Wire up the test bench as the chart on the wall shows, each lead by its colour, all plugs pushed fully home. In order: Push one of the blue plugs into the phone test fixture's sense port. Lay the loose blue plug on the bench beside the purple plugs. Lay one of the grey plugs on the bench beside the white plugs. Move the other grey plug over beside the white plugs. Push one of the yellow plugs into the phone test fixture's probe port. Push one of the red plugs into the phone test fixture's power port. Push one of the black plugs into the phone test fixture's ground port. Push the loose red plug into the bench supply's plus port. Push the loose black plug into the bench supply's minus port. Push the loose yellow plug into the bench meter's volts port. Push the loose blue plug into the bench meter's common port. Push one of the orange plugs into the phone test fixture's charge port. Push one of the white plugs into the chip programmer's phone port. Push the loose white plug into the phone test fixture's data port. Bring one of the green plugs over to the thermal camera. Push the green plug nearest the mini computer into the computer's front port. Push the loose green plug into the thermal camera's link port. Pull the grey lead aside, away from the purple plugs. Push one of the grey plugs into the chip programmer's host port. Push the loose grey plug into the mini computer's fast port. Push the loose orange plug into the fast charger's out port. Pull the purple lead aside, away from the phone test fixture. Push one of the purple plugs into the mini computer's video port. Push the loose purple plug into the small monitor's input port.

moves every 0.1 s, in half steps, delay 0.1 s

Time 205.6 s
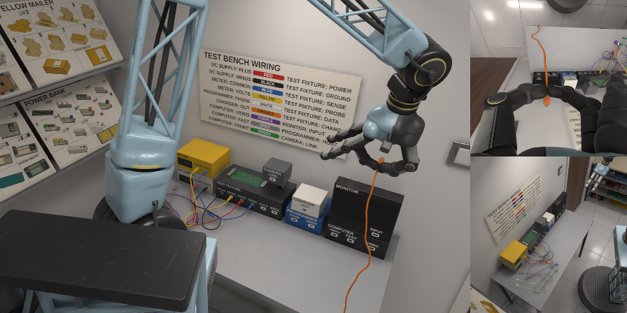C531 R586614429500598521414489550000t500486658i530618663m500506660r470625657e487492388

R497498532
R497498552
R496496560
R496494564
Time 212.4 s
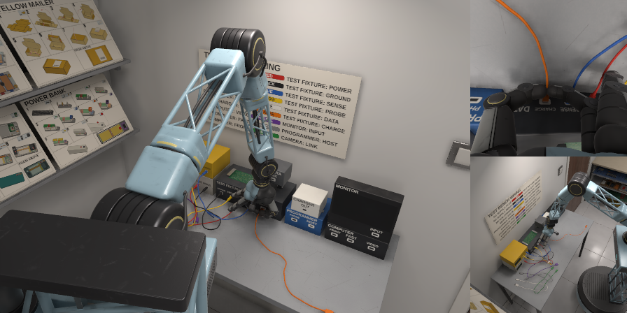C531 R527735530499598519410491542000t500485659i530609670m500507660r470625657e504561477

R505496520i500502499
R507494520
R506494516
Ri500502499
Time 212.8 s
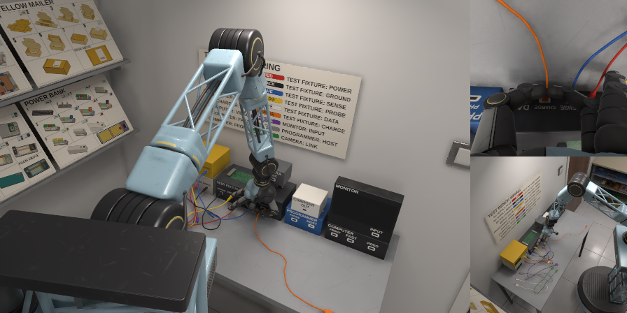C531 R527735531499598519410491542000t500485659i530610669m500506660r470625657e503561478

Rt500503498
Ri500502499
hold
hold
R502498508
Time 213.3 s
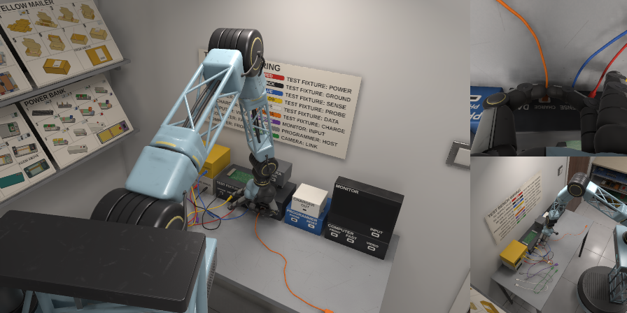C531 R527735531499598519410491542000t500484659i530612667m500506660r470625657e503561478

R500500500
R500502498
Ri500502498
R500500500
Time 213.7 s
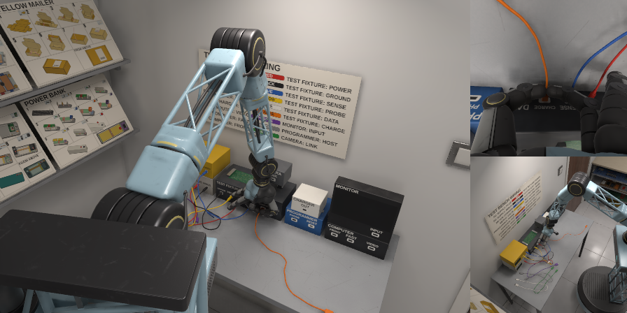C531 R527735531499598519410491542000t500484659i530613667m500506660r470625657e504561477

Ri500503498
Ri500505496
Ri500505496
Ri500502498
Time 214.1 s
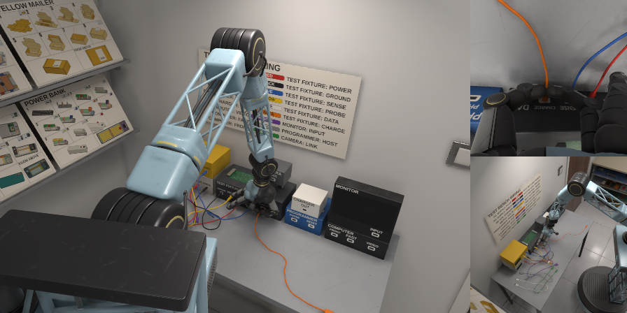C531 R527735531499598519409491542000t500484659i530617664m500506660r470625657e504561477

hold
hold
Rt500501499i500506495m500508500r500500499
Rt500498499m500513500
Rt500493499m500518500r500501499
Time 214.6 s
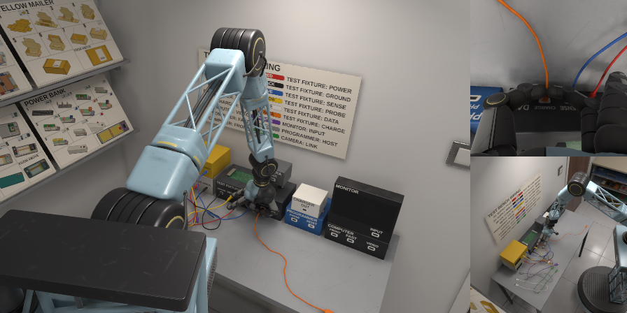C531 R527735531499598519409491541007t500484658i530617664m500514659r470621660e504561477

Rt500490500i500505495m500512501r500505496
Rt500492500i500505496m500505501r500505496
Rt500496500r500502498
Rt500499500i500504497m500499500
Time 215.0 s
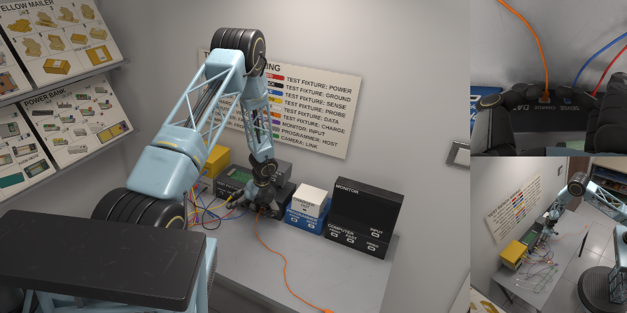C531 R527735531499598519409491541023t500476657i530621661m500522660r470624658e504561477

Ri500505495r500500499
R498500498
Rr500504496
R498500498
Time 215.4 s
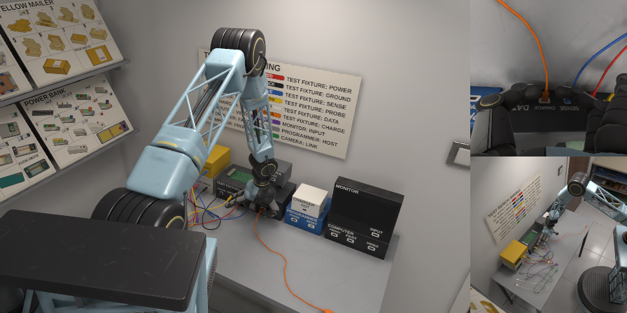C531 R527735530499598519409491541023t500476658i530624657m500522660r470621660e504560477

R498498498r500505496
R498496496r500505496
R498490496r500503497
R496474494
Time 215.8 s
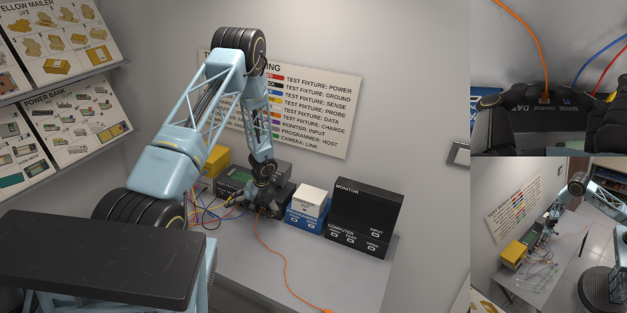C531 R527734530499598519409491541023t500476658i530624657m500522660r470624657e505560477

R494448492r500501499e476454485
R492416488r500503497e461430475
R490388484e445410465
R476382489e427410464
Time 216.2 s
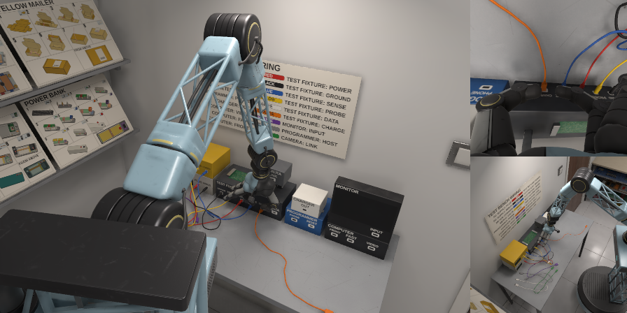C531 R525719528499598520409491541023t500476658i530624657m500522660r470623659e498546471

R454392503498498502500e407422474
R423424524496498502500e390454493
R399462547494498502500
R382492559492498500500
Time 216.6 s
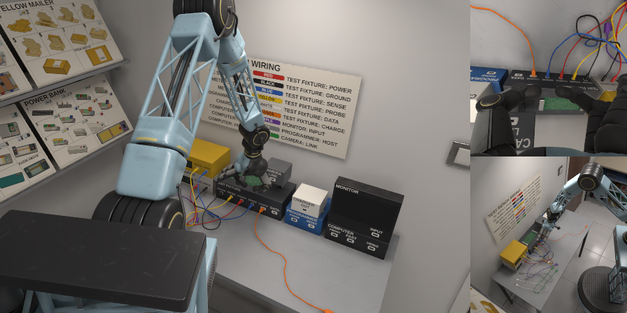C531 R512703531498598519409491540023t500476658i530625657m500522660r470622659e479535468

R378502563494496500500
R378500561494496500500e391522525
R380498559494498502500e393526521
R380500559494498502500e398530517
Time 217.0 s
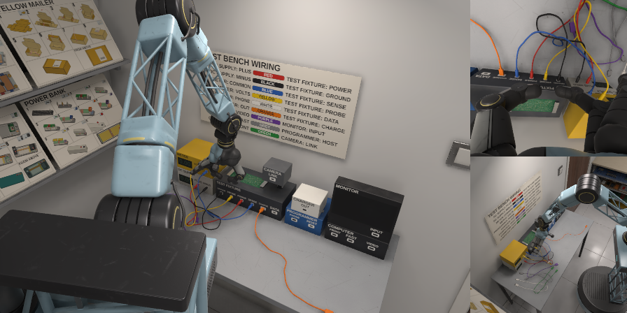C531 R487703543497599514408492539023t500476658i530625657m500522660r470622659e457540474

R380500561496496502500e406532513
R382500561496496500500
R380500561496496500500
R380502559496498502500
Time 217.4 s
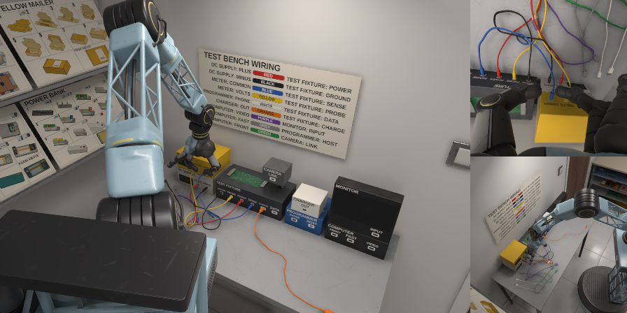C531 R463703556497599510407494537023t500476658i530625657m500522660r470622659e438547476

R380500559496498502500e428542508
R382498559496496502500e428548508
R380500559496496502500e434552508
R382500559496496502500e442556508
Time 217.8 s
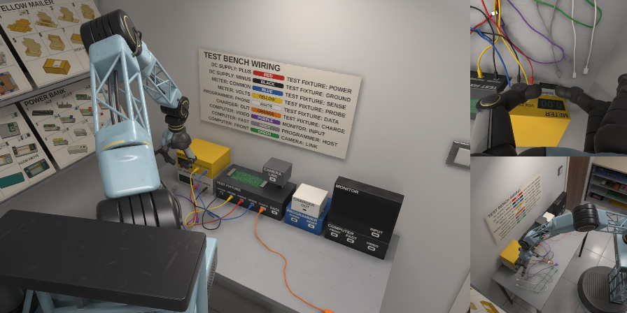C531 R438703567496600506407494536023t500476658i530625657m500522660r470622659e423557478

R384498561496498502500
R384504559496498502500
R388514555496498502500
R415532542
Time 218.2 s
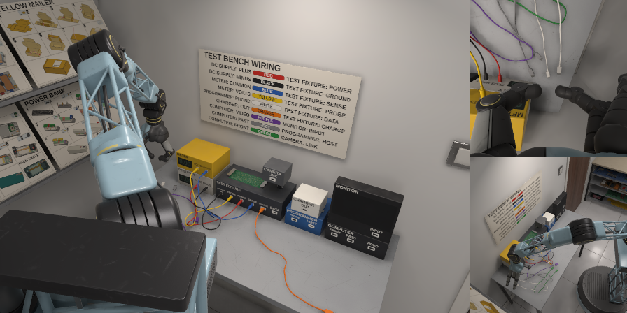C531 R414704579496600502406495534023t500476658i530625657m500522660r470622659e414571481

R449550525500498502500
R480560511e492554514
R496560504
R500558502
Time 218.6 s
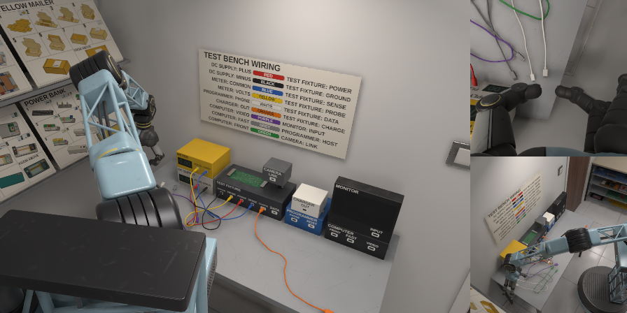C531 R407715583495600501406495534023t500476658i530625657m500522660r470622659e412583484

R502558500
R502552500
R500542498
R500526500
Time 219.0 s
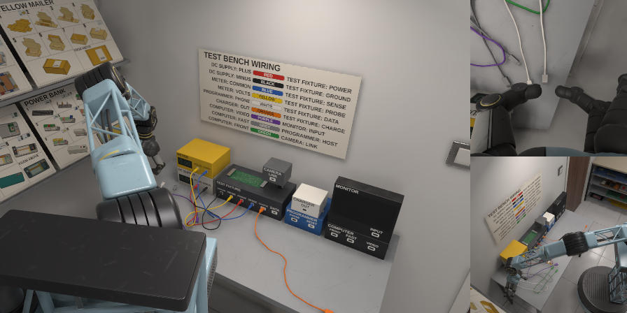C531 R407725583495600502406495534023t500476658i530625657m500522660r470622659e412590486

R502514498
hold
hold
hold
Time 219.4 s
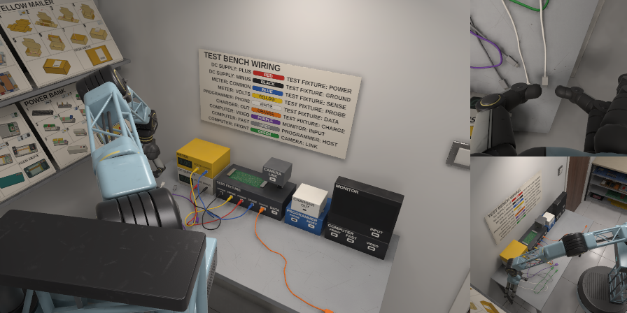C531 R407727582495600502406494534023t500476658i530625657m500522660r470622659e413591486

hold
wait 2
R500522496
R500548492
R502568490e496546506
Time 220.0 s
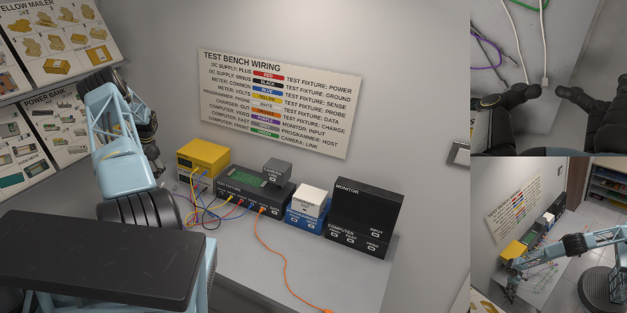C531 R407732582495600502406495534023t500476658i530625657m500522660r470622659e413594487

R502566492500498500500
R500548494
R500530498
R502516500
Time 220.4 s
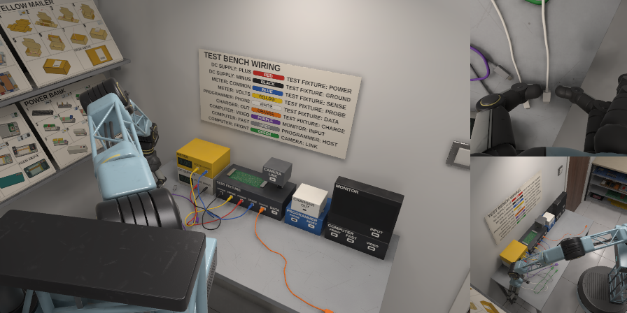C531 R408743581495600501406495533023t500476658i530625657m500522660r470622659e413602488

R502512500
hold
hold
Rt500500501
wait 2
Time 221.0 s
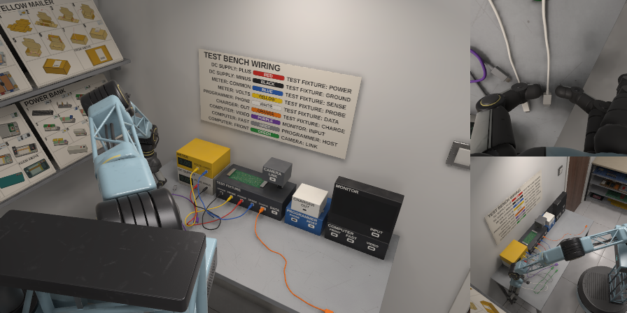C531 R408743581495600502406495533022t500476657i530625657m500522660r470622659e413603488

hold
Rt500500501
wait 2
Rt500503501m500496500r500502498
R500502502t500504501m500495500
Rt500504500m500495500
R498504502t500504500m500495500
Rt500503500m500495500
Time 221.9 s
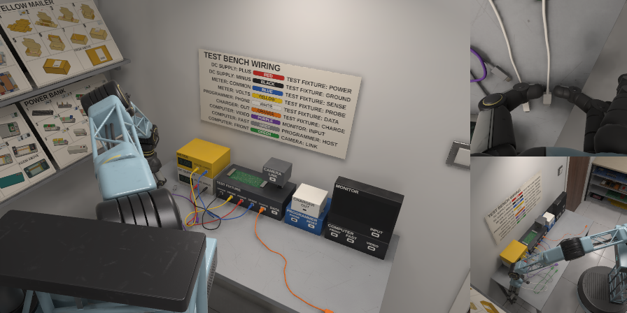C531 R408743581495600502406495533014t500480658i530625657m500516660r470621660e413603488

Rt500503500m500495500
Rt500503500m500495500
Rt500504501m500495500
Rm500495500
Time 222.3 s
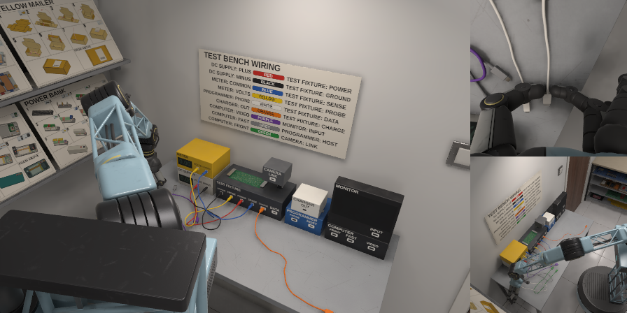C531 R408743581495600502406495533005t500482657i530625657m500511660r470621660e413603488

Rt500504501m500495500
Rt500504500m500495500
Rt500504500m500498500
Rt500501499i500499501m500497498
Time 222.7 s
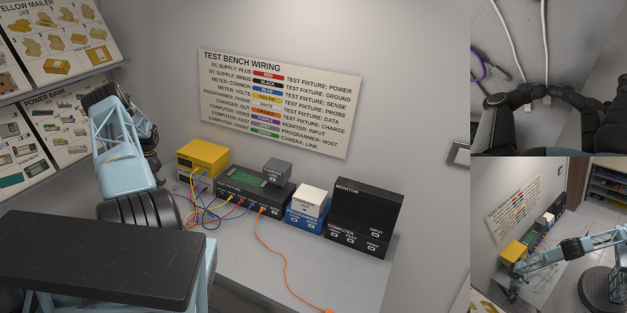C531 R408743581495600502406495533000t500485658i530625657m500507661r470621660e413603488

R500502500t500503498i500496504m500494496r500500499
R500496500i500494505r500498502
R500486500i500493506r500497503
R500474500i500492506m500494497r500498501
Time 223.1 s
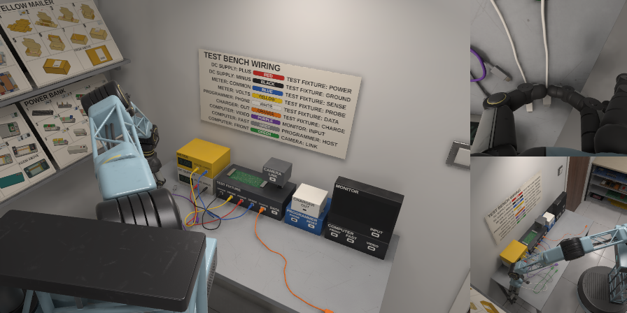C531 R408743581495600502406495533000t500485658i530620661m500507660r470618663e413602488

R500468500i500492506r500498501
R500466500i500492506r500498502
R500468500i500494504r500494504
R500472500i500496503
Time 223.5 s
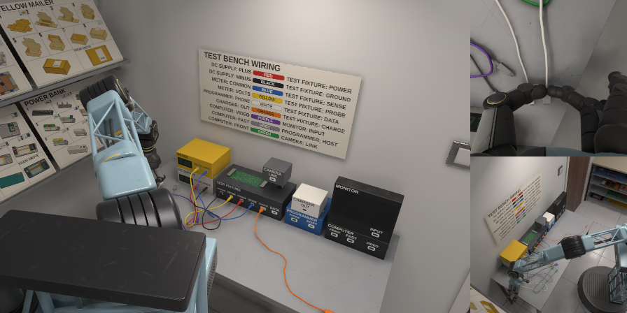C531 R408737581495600502406494533000t500485658i530611667m500506660r470616664e413597487

R500480500r500497502
R500488500r500497502
hold
hold
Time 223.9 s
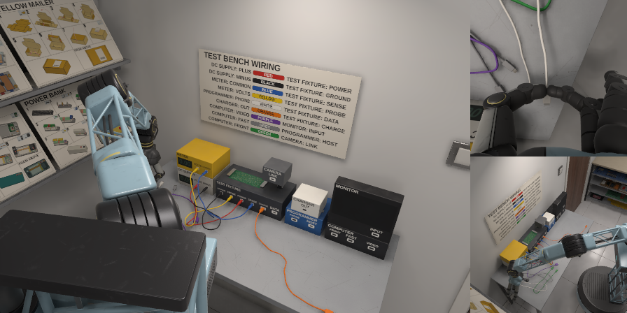C531 R408733581495600502406494533000t500485658i530609669m500506660r470609669e413594487

hold
Ri500502498r500501499
Ri500504497r500504497
Ri500505496r500505496
Ri500505497r500505497
Rr500503498
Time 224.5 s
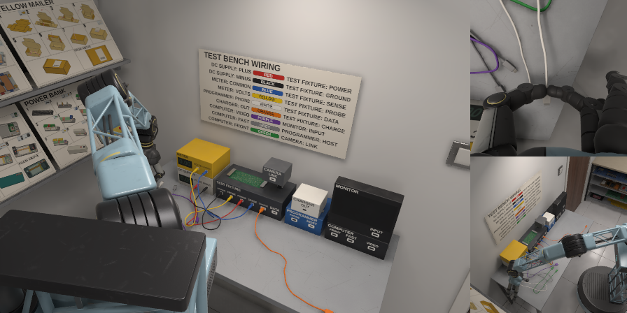C531 R408733581495600502406495533000t500485658i530612667m500506660r470612666e413595487

hold
Ri500507494r500507494
Ri500508493r500511491
Ri500508493
Ri500507494r500506495
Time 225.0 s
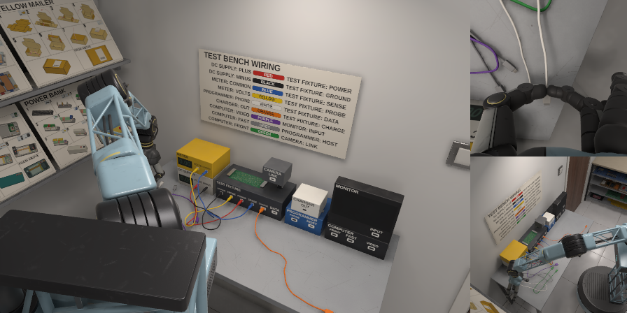C531 R408733581495600502406495533000t500485658i530621660m500506660r470622659e413595487

hold
hold
Rr500501499
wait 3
R498468492502502498500
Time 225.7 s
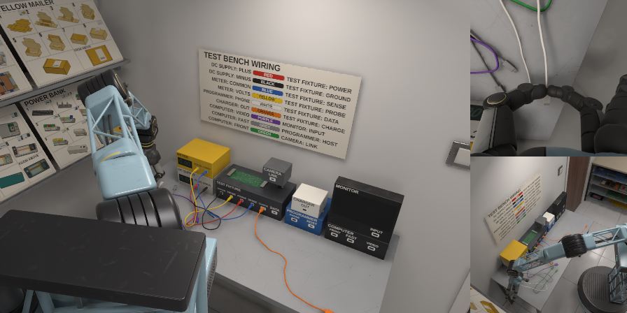C531 R408733581495600502406495533000t500485658i530626655m500506660r470626655e413595487

R494434482504502498500e477430475
R491394474506502498500e471396461
R489378466504504498500e471386451
R491368466504504498500e473384445
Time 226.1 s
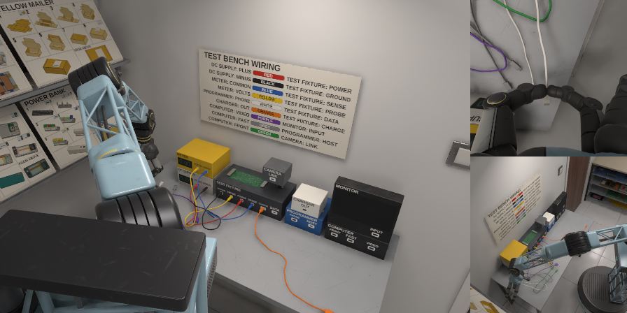C531 R406719577496600505406494534000t500485658i530626655m500506660r470626655e408576480

R491366464504504496500
R491366464504504496500
R495368464504506496500
R505368462504506496500e490404430
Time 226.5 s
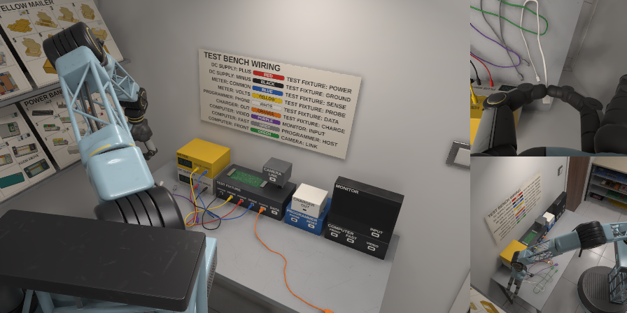C531 R405688569498599510407494537000t500485658i530626655m500506660r470626655e405553467

R511368460504508496500e492408426
R517368458504508496500e498412426
R521370461504510496500e504416426
R523372461502510498500e506422426
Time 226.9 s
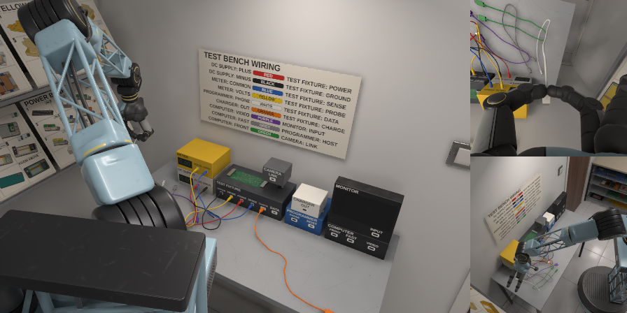C531 R408662561500599514410494542000t500485658i530626655m500506660r470626655e405534451

R523372459502510496500e508428424
R521372461502510496500e512432424
R521376463502508496500e516440428
R519386470502506498500e518450438
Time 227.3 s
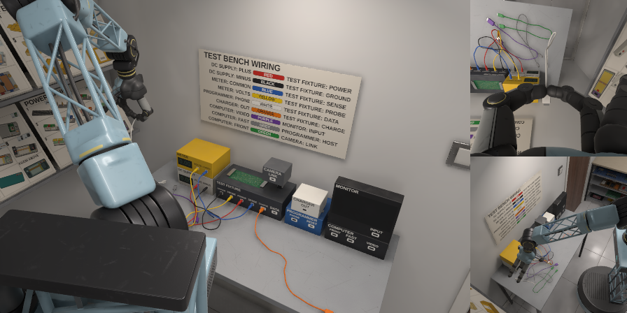C531 R412639554502599517412494547000t500485658i530626655m500506660r470626655e408519436

R515400476500504498500e517460450
R510410482e515468462
R510420486
R508426488
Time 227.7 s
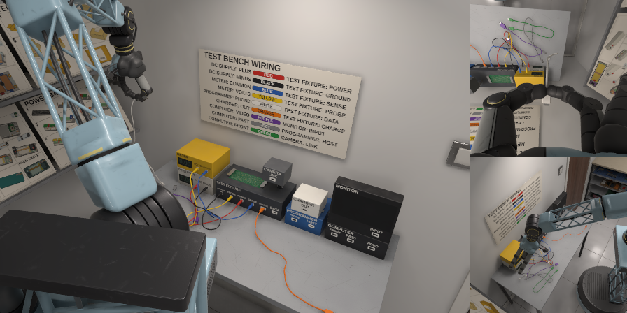C531 R415619549503598518413494549000t500485658i530626655m500506660r470626655e412512427

R508428490
R506430492
R506434490
R506444492
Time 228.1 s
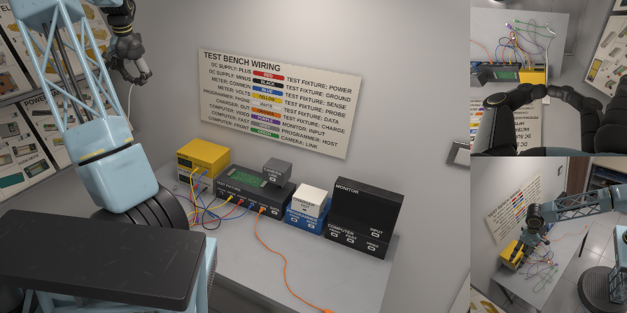C531 R416603547504598518413494549000t500485658i530626655m500506660r470626655e416507422

R506454494e504494486
R504474496
hold
hold
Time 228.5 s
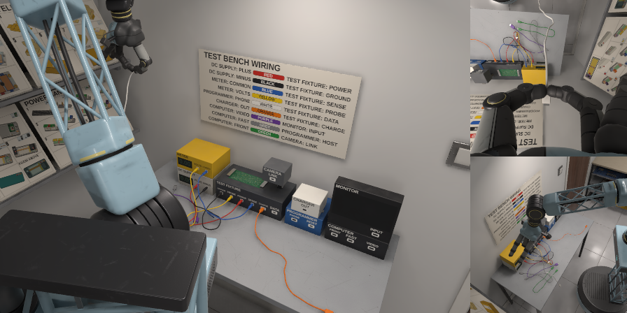C531 R417597546504598518413495549000t500485658i530626655m500506660r470626655e417506420

hold
hold
hold
hold
